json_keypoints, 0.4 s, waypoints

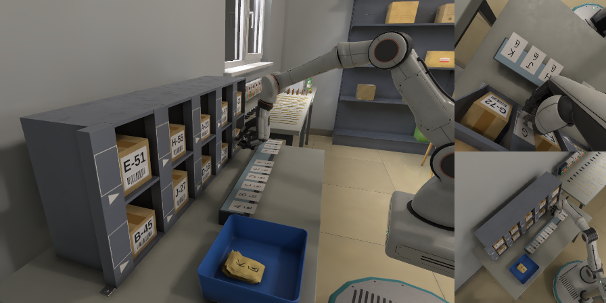R 803 -114 91, 81 14 -56, -56 -10 -83, 2, tips 21 56 176, 34 79 178, 9 79 179, -14 57 91, -30 56 83. Base. Camera 249 925 485, 48 -80 -36, -85 -52 1
{"arm": {"points": [705.4, -131.0, 158.4, 809.2, -113.3, 99.8, 796.9, -115.4, 81.6], "thumb": [20.6, 55.6, 176.5], "index": [33.8, 78.5, 178.2], "middle": [8.6, 79.3, 178.6], "ring": [-13.6, 57.0, 91.4], "little": [-30.3, 55.8, 82.6]}, "base": [0.0, 0.0, 0.000]}

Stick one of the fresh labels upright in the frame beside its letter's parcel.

{"arm": {"points": [705.5, -131.6, 152.0, 808.8, -114.5, 92.4, 797.6, -116.5, 75.9], "thumb": [21.4, 57.3, 176.1], "index": [33.8, 78.4, 178.2], "middle": [9.1, 78.6, 177.9], "ring": [-13.7, 57.4, 91.7], "little": [-29.8, 55.8, 82.8]}, "base": [0.2, -0.2, 0.000]}
